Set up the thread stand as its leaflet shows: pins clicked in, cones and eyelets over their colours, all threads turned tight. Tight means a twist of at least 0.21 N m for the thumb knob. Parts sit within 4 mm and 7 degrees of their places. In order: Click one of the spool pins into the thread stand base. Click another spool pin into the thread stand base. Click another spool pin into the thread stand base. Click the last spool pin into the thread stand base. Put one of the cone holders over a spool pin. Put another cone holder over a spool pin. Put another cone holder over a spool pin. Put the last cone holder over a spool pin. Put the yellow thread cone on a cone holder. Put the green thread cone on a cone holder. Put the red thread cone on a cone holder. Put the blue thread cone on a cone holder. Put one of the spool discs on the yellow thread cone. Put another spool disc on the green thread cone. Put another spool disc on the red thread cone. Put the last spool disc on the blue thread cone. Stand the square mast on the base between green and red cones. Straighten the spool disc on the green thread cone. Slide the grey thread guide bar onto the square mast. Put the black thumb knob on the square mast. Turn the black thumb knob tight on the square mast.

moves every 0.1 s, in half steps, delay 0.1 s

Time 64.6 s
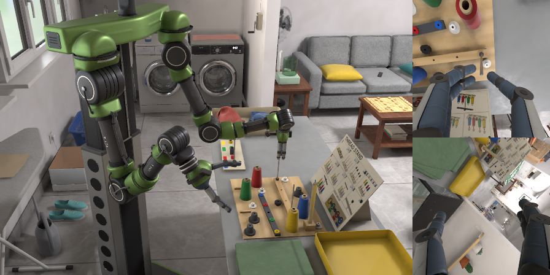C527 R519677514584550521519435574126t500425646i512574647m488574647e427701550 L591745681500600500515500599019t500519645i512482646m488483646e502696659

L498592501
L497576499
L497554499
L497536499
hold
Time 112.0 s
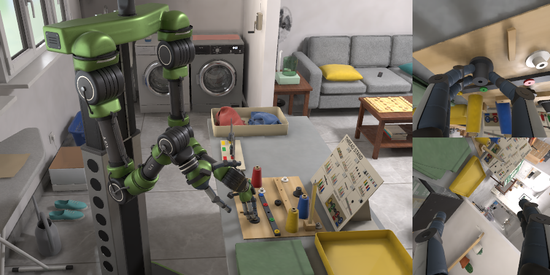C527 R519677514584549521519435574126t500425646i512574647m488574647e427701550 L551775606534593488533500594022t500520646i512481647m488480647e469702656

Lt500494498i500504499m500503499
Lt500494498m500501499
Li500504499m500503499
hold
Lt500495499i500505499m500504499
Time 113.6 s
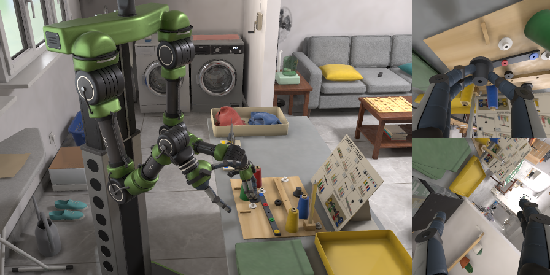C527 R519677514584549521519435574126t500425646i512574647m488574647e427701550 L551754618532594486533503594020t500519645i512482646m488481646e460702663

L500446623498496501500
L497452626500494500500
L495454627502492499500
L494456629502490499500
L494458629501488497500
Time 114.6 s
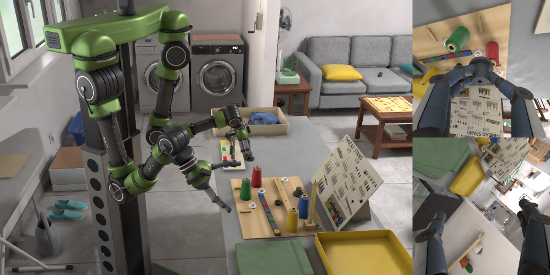C527 R519677514584549521519435574126t500425646i512574647m488574647e427701550 L550734673532594487521506598020t500518645i512482646m488481646e445699654

L482476633501484497500
L480478634501486497500
L479478634502488499500
L478480632504490499500
L478482632504492499500
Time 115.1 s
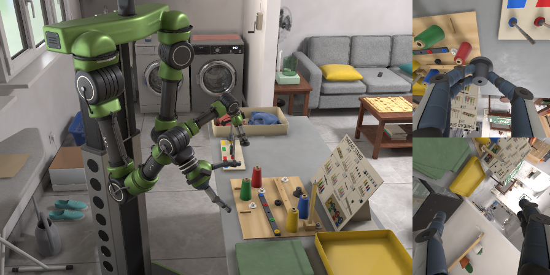C527 R519677514584549521519435574126t500425646i512574647m488574647e427701550 L546729702534593491510506599020t500518645i512482646m488481646e454701648

L475484631504494499500
L474484634504496499500
L473484632504500499500
L476484633506502498500
L475484631506504498500
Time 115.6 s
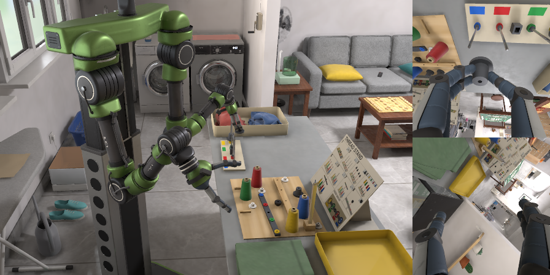C527 R519677514584549521519435574126t500425646i512574647m488574647e427701550 L542725731536593494507504600020t500518645i512482646m488481646e468702656

L475484631506506500500
L475484629504508501500
L476484622504510501500
L479488598504508501500
L484490569503508501500t500494498m500504499
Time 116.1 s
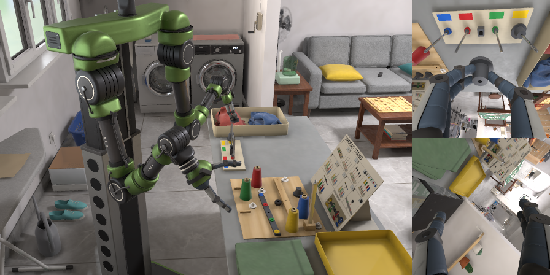C527 R519677515584550521519435574126t500425646i512574647m488574647e427701550 L537722759536593494512501599020t500518645i512482646m488481646e477700673

L489494536502504499500
Lt500495498i500506498m500503499
hold
hold
Lm500504499
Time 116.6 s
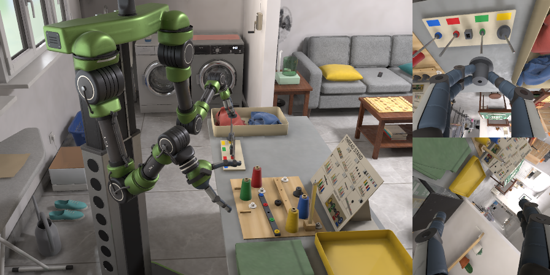C527 R519677515584550521519435574126t500425646i512574647m488574647e427701550 L535721768536593494515500599020t500519645i512482646m488480647e479699680

L498498501
hold
hold
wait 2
Lm500505499
L497498499t500494499i500507498
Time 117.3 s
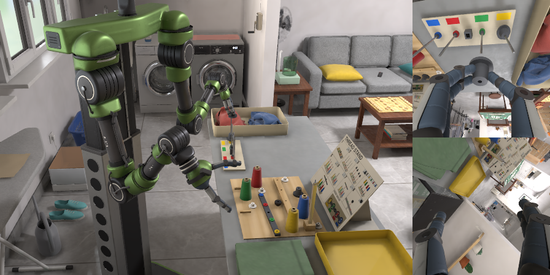C527 R519677515584550521519435574126t500425646i512574647m488574647e427701550 L536721768536593495515500599020t500519645i512482646m488480647e479699680

Lt500494498
hold
Lt500493498
hold
hold
L495498498
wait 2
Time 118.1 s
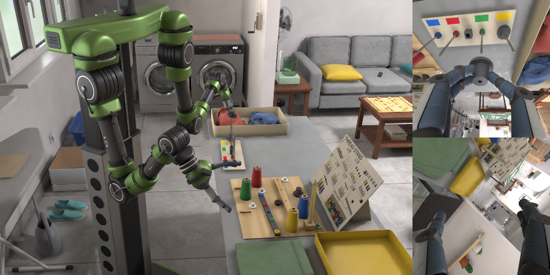C527 R519677515584550521519435574126t500425646i512574647m488574647e427701550 L536721768536593495515500599020t500519645i512482646m488481647e479699680

hold
L496512499501500502500
L495528498499500504500
L495544498
L497550497499500504500
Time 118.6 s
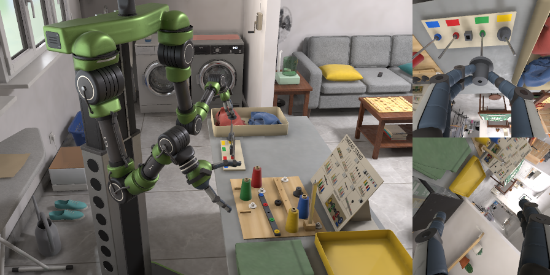C527 R519677515584550521519435574126t500425646i512574647m488574647e427701550 L535724768534594494515500599020t500519645i512482646m488481647e479699680

L495544498
L497538497
L496536499
L498544501
L498566501
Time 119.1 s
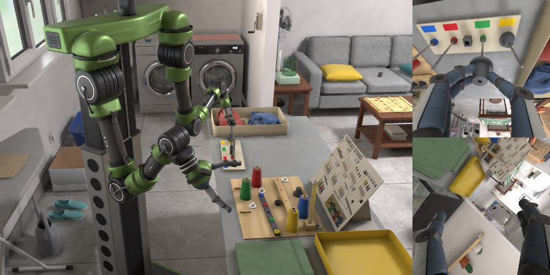C527 R519677515584550521519435574126t500425646i512574647m488574647e428701550 L535734768533594494515501599020t500519645i512483646m488481647e478699677

L498590501
L497608499
L497614499
L497606499i500508497m500505498
L498592501
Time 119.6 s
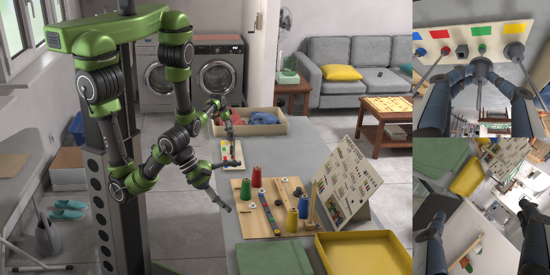C527 R519677515584550521519435574126t500425646i512574647m488574647e428701550 L535755768533594494515501599020t500519645i512483646m488481647e477700676

L498566501
L498544501t500492497
L497520499t500494498i500506498m500504499
Lt500495498m500503499
hold
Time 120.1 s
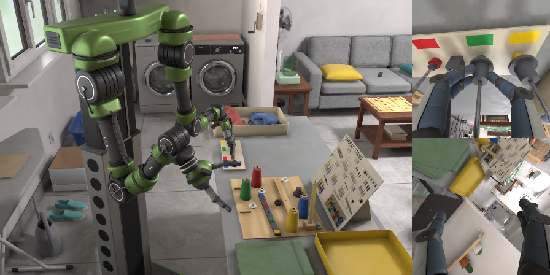C527 R519677515584550521519435574126t500425646i512574647m488574647e428701550 L535767768533594494515501599020t500519645i512483646m488481646e478700677

hold
Lt500496499i500504498m500502499
Lt500499500i500501500m500501500
Lt500501500i500499500m500499500
Lt500502500i500498500m500498500
Lt500503500i500497500m500497500
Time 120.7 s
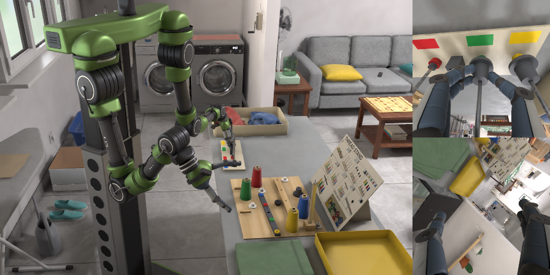C527 R519677515584550521519435574126t500425646i512574647m488574647e427701550 L535767768533594494515501599022t500520645i512482646m488480647e478700677

Lt500504500i500496500m500496500
Lt500505500i500495500m500496500
Li500496500
Li500497500
hold
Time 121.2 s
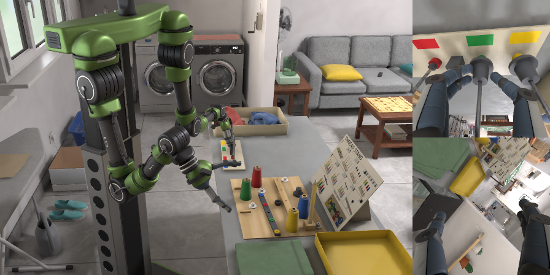C527 R519677515584550521519435574126t500425646i512574647m488574647e427701550 L535767768533594494515501599033t500526645i512476646m488475647e478700677

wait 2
L498482501t500501500i500499500m500499500
L498462501
L498432501i500499500
L497410499
L497394499
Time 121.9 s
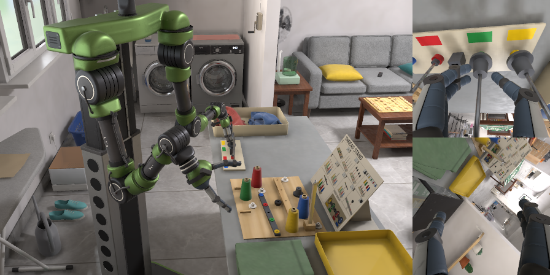C527 R519677515584550521519435574126t500425646i512574647m488574647e427701550 L535762768533594495515500599036t500527645i512474647m488474647e478700676

L497388497
L502388493
L509394484498502501500
L531420455498506501500
L554450422498510501500
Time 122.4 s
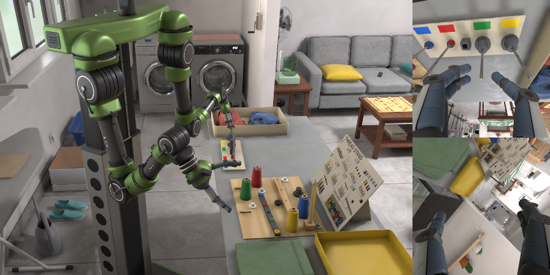C527 R519677515584550521519435574126t500425646i512574647m488574647e427701550 L536739767533594495515500599036t500527645i512474647m488474647e478700676

L571480398500512500500
L575494387499514498500
L575506385499514498500
L571512387499514498500
L569516387499514498500
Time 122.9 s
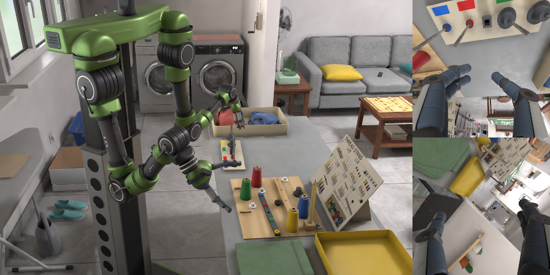C527 R519677514584550521520435574126t500425646i512574647m488574647e427701550 L550733747532594492524500597036t500527645i512474647m488474647e477701668

L567518386499512498500
L568520384499512498500
L565524382497514499500
L566524384497514499500
L564526385499514498500
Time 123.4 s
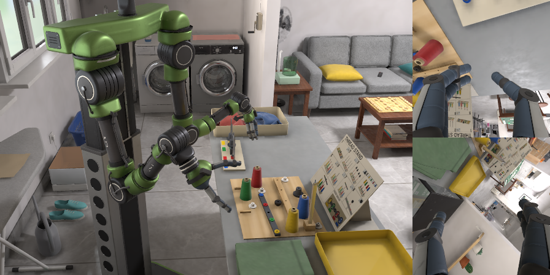C527 R519677514584550521519435574126t500425646i512574647m488574647e427701550 L566737722531594489533500594036t500527645i512474647m488474647e474702661

L563526383499514498500
L562526384499514498500
L562526384497514499500
L562528384499512498500
L562528384499512498500
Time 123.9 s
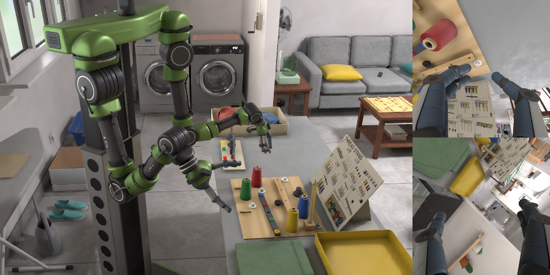C527 R519677514584550521519435574126t500425646i512574647m488574647e427701550 L580743696530594485543500590036t500527645i512474647m488474647e475702659

L562528384499514498500
L562528384499514496500
L561530382497514499500
L561530382497514499500
L559528382499514498500
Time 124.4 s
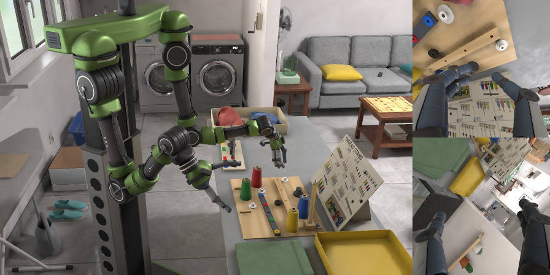C527 R519677514584550521519435574126t500425646i512574647m488574647e427701550 L594750670530594482551500586036t500527645i512474647m488474647e482701658

L560528384499512498500
L560530384499512498500
L559536389499512498500
L553542395499512498500
L538542421497510499500
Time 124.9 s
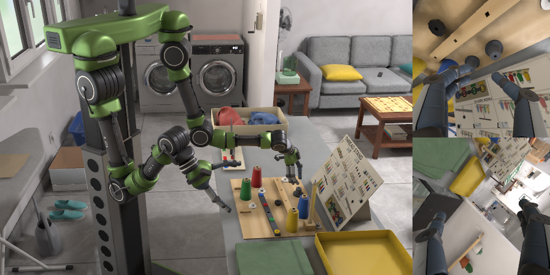C527 R519677514584550521519435574126t500425646i512574647m488574647e427701550 L606756647528594480558500581036t500527645i512474647m488474647e495698653

L524538452
L510524480
hold
hold
hold
